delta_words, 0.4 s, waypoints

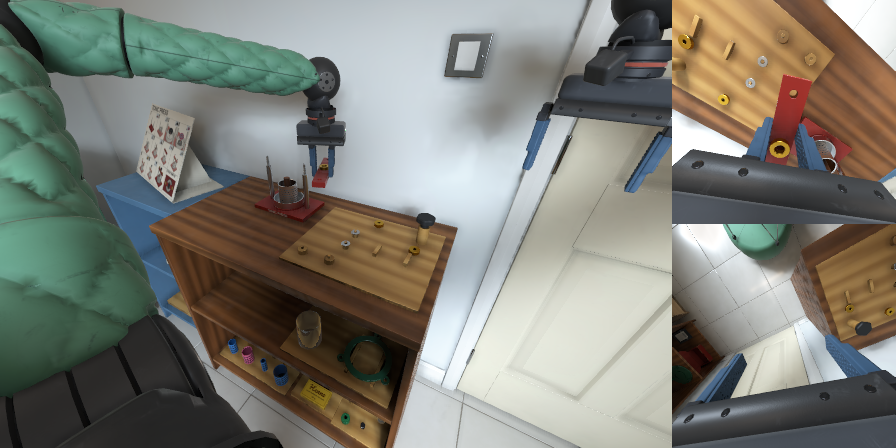R 349 150 376, 0 100 0, -74 0 68, 110. L -35 267 667, 0 100 -1, -99 0 13, 32. Camera 1260, 0 54 84, 100 0 0

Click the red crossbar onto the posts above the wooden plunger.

R right 0 L left 62 up 30 away 86 ccw 41 close 10
